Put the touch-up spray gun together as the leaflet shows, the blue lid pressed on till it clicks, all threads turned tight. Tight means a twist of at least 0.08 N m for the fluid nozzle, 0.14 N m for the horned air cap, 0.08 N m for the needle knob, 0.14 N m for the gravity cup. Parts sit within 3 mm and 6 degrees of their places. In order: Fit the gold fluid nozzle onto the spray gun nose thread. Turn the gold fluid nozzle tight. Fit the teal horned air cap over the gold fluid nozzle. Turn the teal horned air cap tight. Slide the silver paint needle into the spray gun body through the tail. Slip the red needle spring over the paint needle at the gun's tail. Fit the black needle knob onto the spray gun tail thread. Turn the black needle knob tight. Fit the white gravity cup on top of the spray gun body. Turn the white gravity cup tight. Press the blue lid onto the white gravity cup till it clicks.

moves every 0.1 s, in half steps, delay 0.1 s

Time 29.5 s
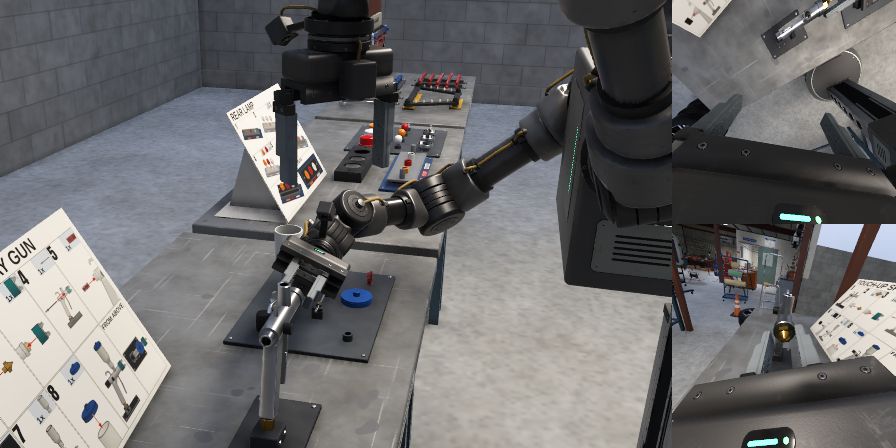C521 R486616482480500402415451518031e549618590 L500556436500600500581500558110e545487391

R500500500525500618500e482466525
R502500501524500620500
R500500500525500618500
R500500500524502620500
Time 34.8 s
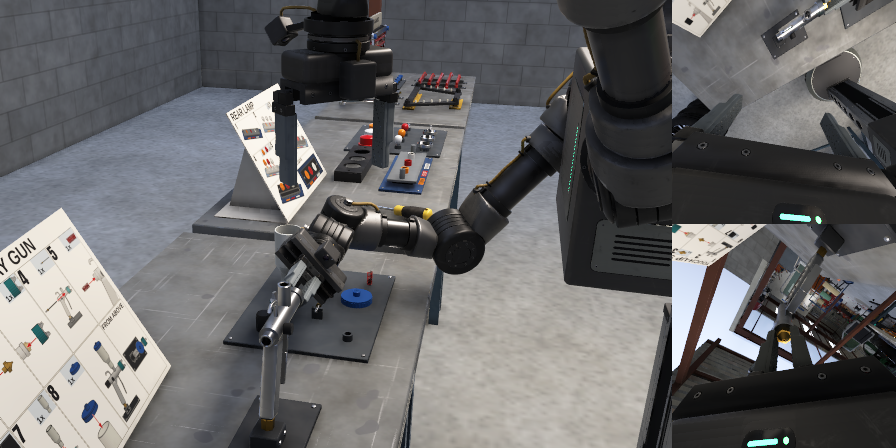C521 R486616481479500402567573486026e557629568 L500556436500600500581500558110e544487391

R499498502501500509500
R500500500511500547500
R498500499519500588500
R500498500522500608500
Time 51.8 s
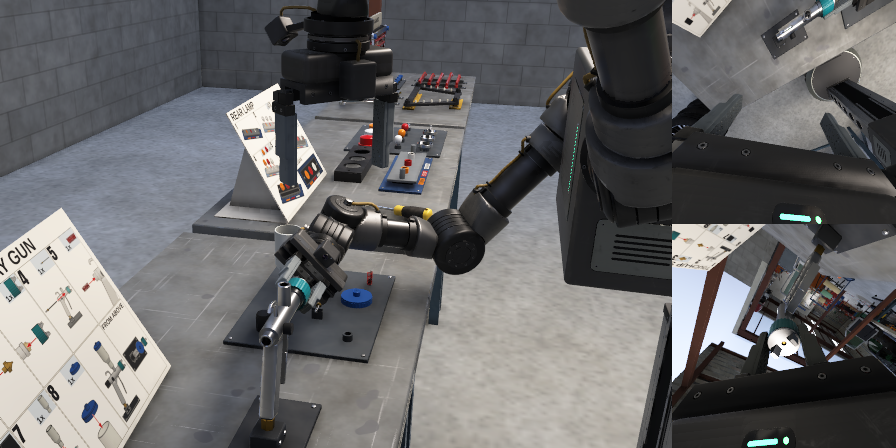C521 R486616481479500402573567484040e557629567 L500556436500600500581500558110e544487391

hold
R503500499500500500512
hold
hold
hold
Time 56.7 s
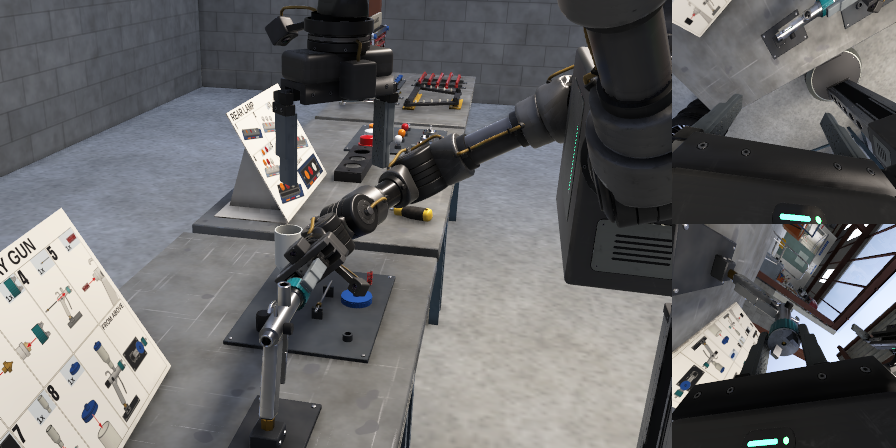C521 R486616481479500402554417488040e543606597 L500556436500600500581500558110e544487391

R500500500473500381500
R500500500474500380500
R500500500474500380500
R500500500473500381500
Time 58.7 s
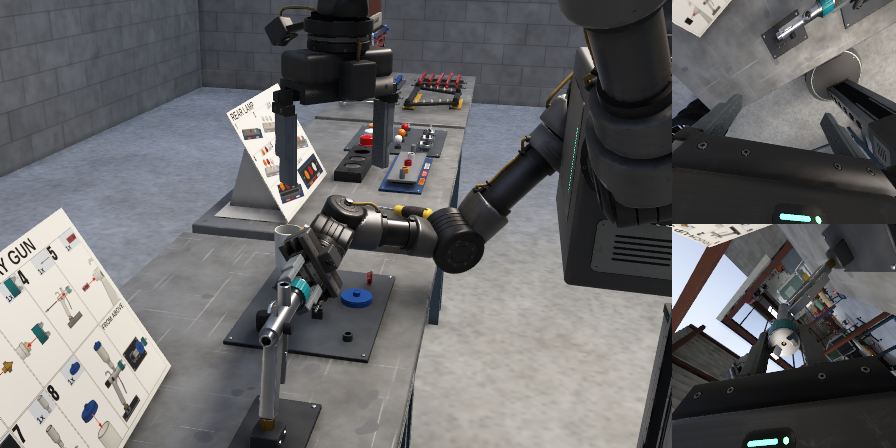C521 R485616481479500402566574486040e557629566 L500556436500600500581500558110e544487391

R502500501495500475500
R502500501500500496500
hold
hold
R502500501499500502512
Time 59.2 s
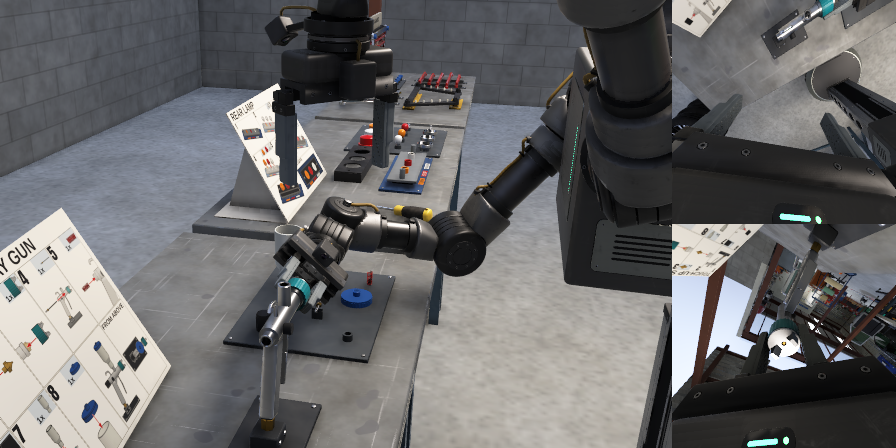C521 R485616481479500402574565484040e557629565 L500556436500600500581500558110e544487391

hold
hold
hold
R500498500503500510500
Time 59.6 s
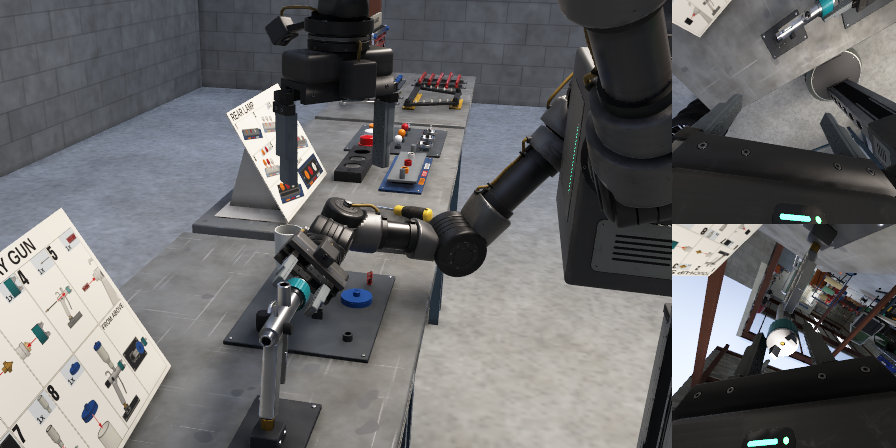C521 R486616481479500402574565484052e558629565 L500556436500600500581500558110e544487391

R500498500512500549500
R500498500519500592500
R500500500523500615500
R499500502525500618500
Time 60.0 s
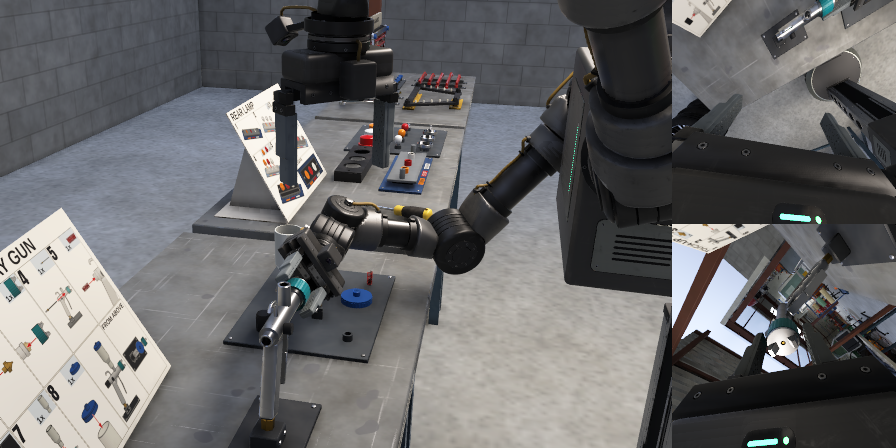C521 R486616481479500402537592492052e557629570 L500556436500600500581500558110e544487391

R499500502526500620500
R500500500525500618500e489486541
R500500500527500619500
R502500501527502619500
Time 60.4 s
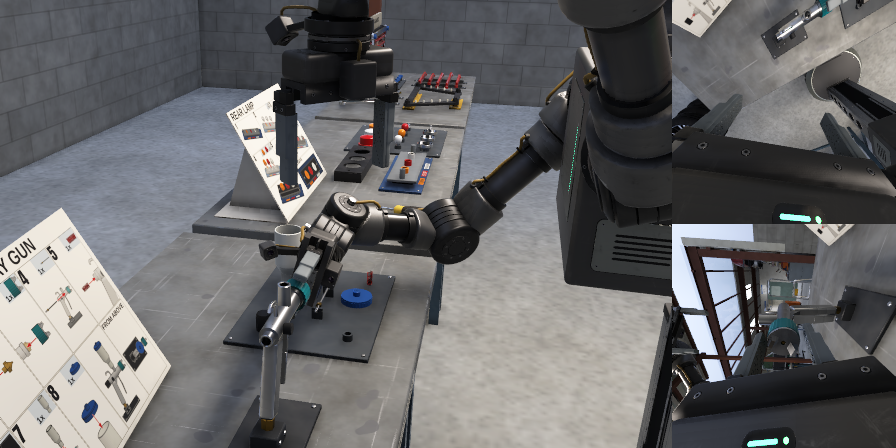C521 R486616481479500402452587510052e554626578 L500556436500600500581500558110e544487391

R502498501525500618500
R500500500525500618500
R500500500525500618500
R500500500527500619500
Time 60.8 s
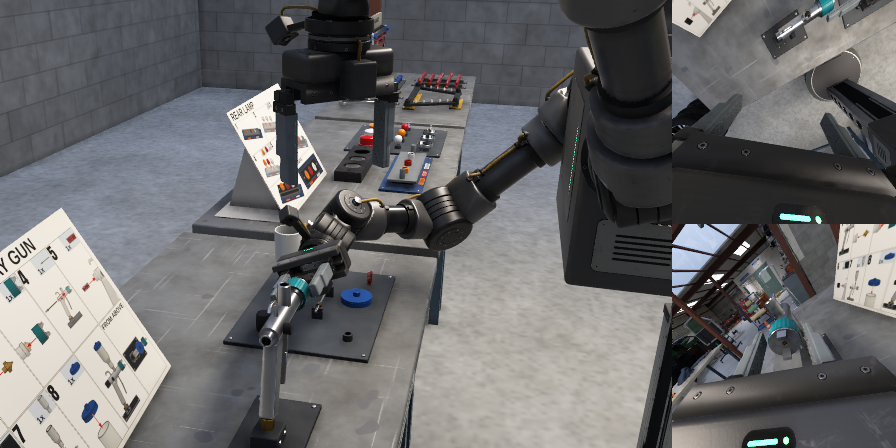C521 R486616481479500402404517521052e552622585 L500556436500600500581500558110e544487391

R499500502526500620500
R500500500525500618500
R502500501525500618500
R500498500525500618500
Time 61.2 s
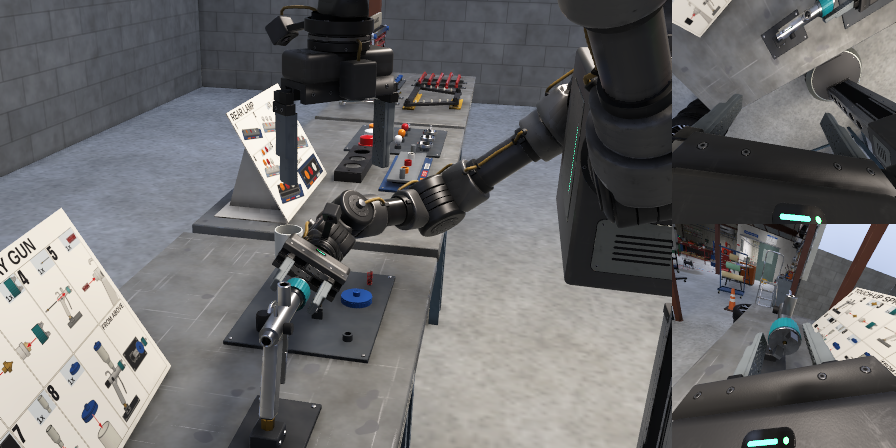C521 R486616481479500402420442517052e550618589 L500556436500600500581500558110e544487391

R500500500525500618500
R500500500526500620500
R500500500525500618500e482466521
R500500500525500618500
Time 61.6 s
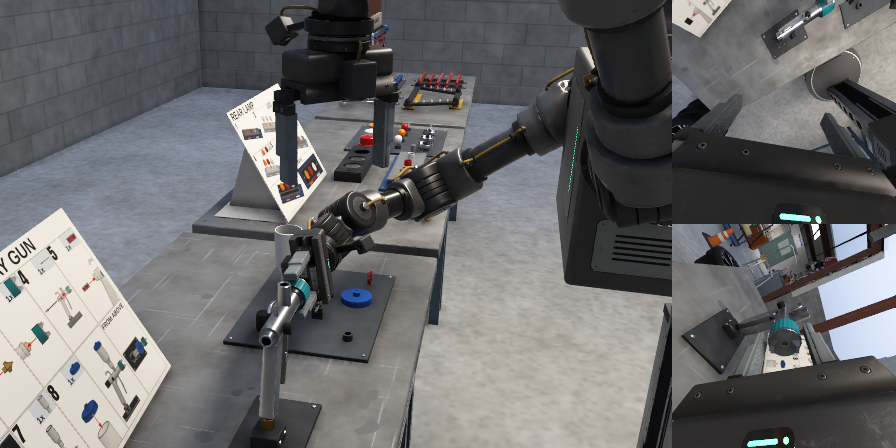C521 R486616481479500402495400501052e546612594 L500556436500600500581500558110e544487391

R502500501525500618500
R502500501524500620500
R500500500525500618500
R500500500527502619500
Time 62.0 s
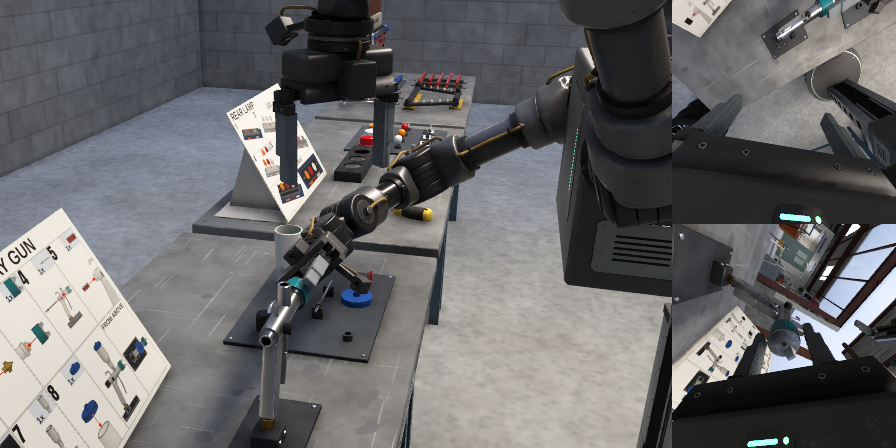C521 R486616481479500402580442483052e541603597 L500556436500600500581500558110e545487391

R500500500525502618500
R500500500525500618500
R500498500526500620500
R500500500525500612460
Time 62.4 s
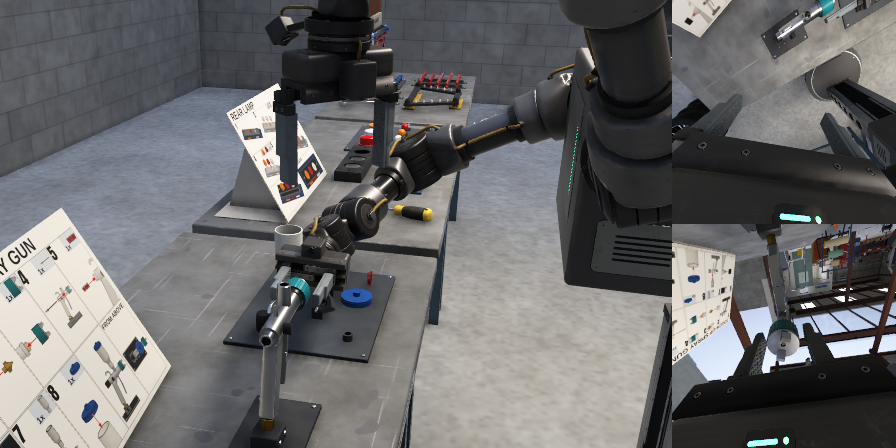C521 R486616481479500402594528479052e538596598 L500556436500600500581500558110e545487391

R500500500515500569460
R500500500505500525460
R502500501501498503460
R503500499501498498490
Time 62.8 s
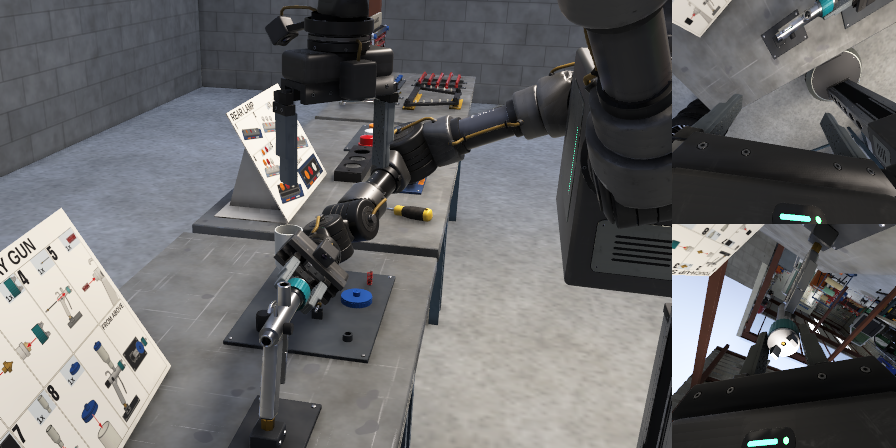C521 R485616481478500402573566484040e536594598 L500556436500600500581500558110e545487391

R503500499501500498490
R503500499499500491490
R503500499488498451500e504508500
R503500499479500407500
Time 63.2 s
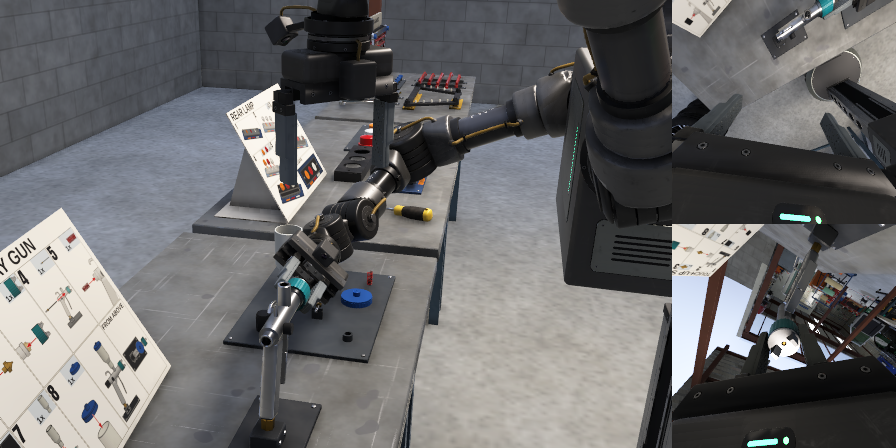C521 R485616481479500402578561483040e537595598 L500556436500600500581500558110e545487391

R503500499477500385500
R502500501473500381500
R502500501473500381500
R502500501473500381500
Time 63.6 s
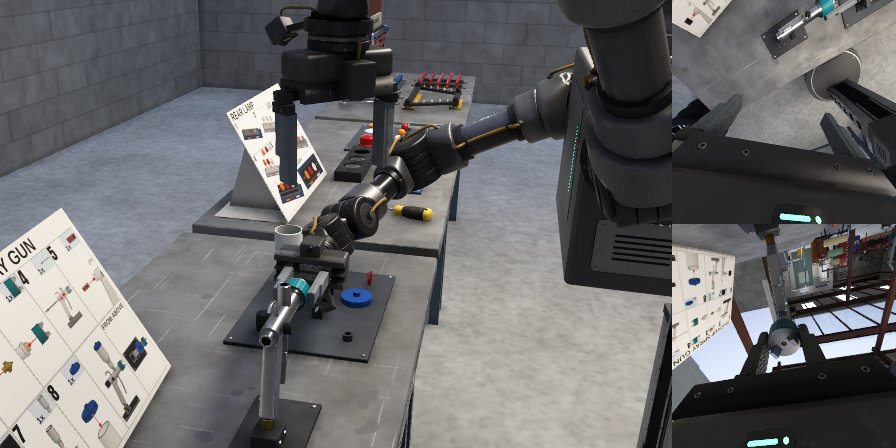C521 R486616481479500402596480479040e541602598 L500556436500600500581500558110e544487391

R502500501473500381500
R502500501473500381500
R500500500473500381500
R500500500473500381500
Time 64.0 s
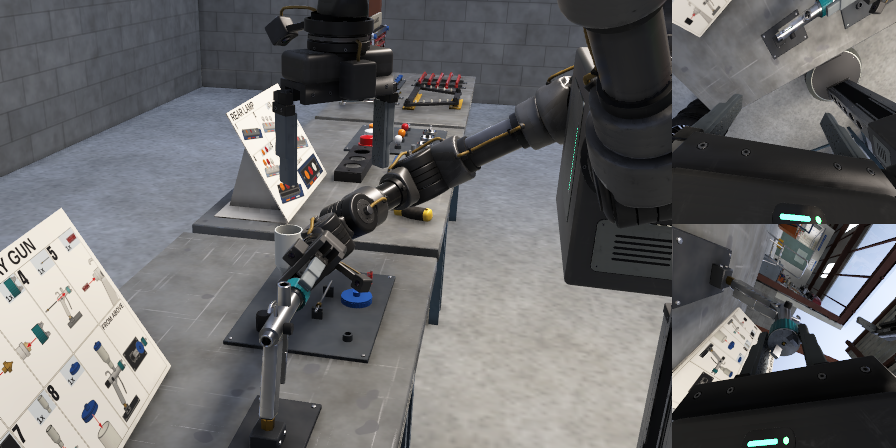C521 R486616481479500402554416488040e544607596 L500556436500600500581500558110e545487391

R500500500473500381500
R500500500473500381500
R500500500475500382500
R500500500475500382500
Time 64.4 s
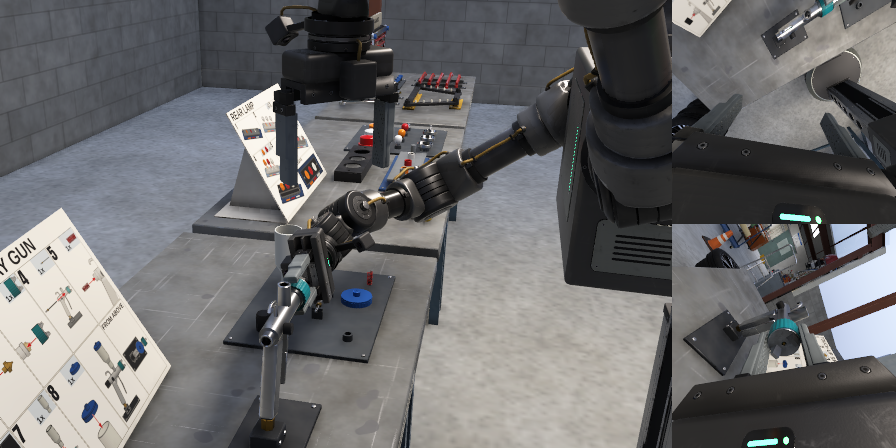C521 R486616481479500402459409509040e548615591 L500556436500600500581500558110e545487391

R500502500473500381500e514524480
R502502501475500384500
R502502501475500384500
R502502501475500382500
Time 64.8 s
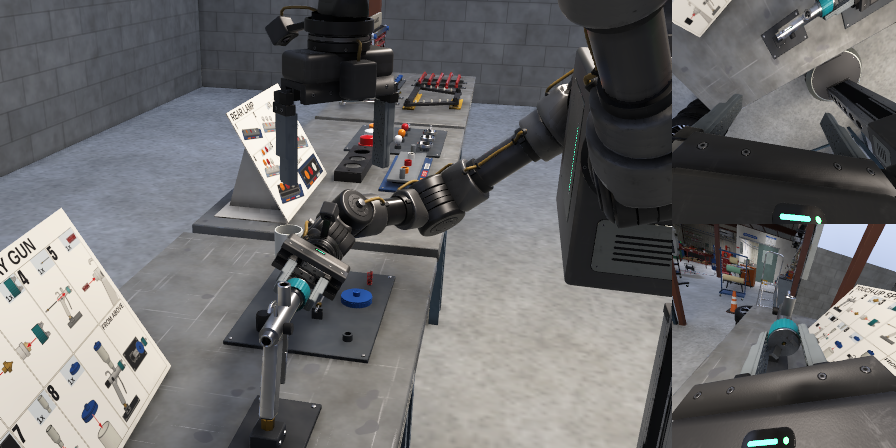C521 R486616481479500402405475520040e551621586 L500556436500600500581500558110e545487391

R502502501474500380500
R502502501474500380500
R502502501475500382500
R502502501475500382500
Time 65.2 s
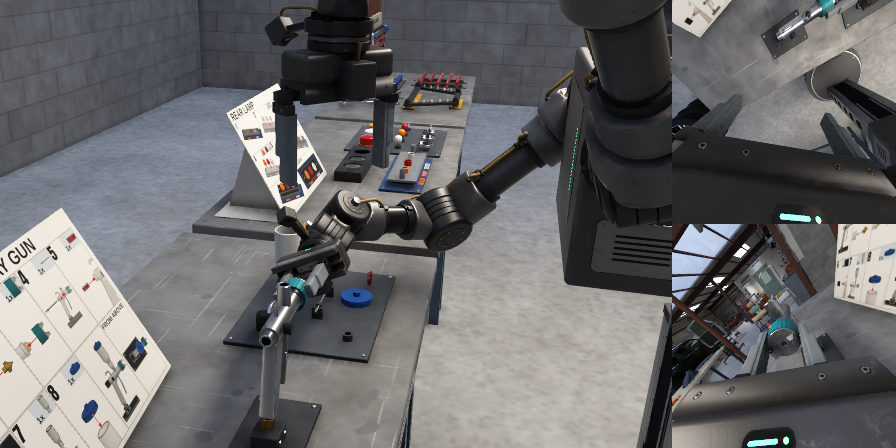C521 R485616481479500402422561516040e554625579 L500556436500600500581500558110e545487391

R502502501475500382500
R502500501475500382500
R502500501476500380500
R502500501475500382500
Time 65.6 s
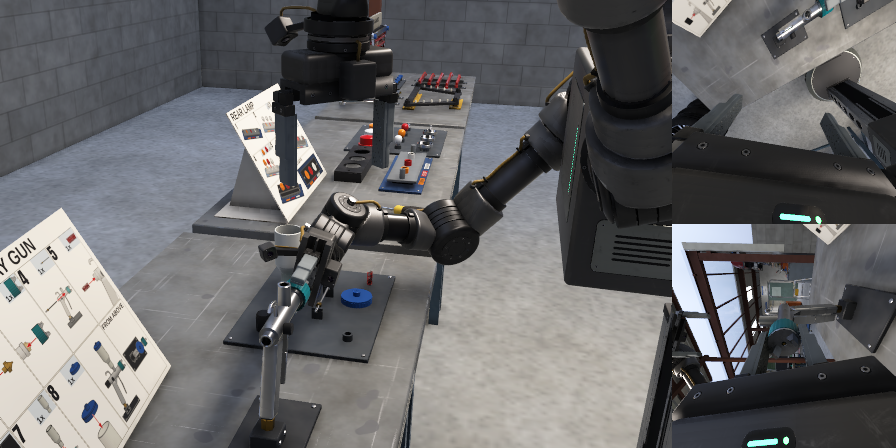C521 R485616481479500402487599503040e555627574 L500556436500600500581500558110e545487391

R502500501475500382500
R502500501475500388500
R502500501484500428500
R500502500493500472500
